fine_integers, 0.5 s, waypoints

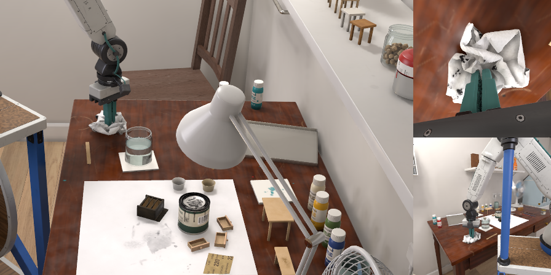R 396 437 27, 0 0 -100, 0 -100 0, 3. Camera 1640 -709 940, -53 69 -49, 77 64 6
39555,43706,2723,31379,21,-25,285

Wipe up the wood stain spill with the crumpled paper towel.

39557,43714,1806,31401,14,-4,327
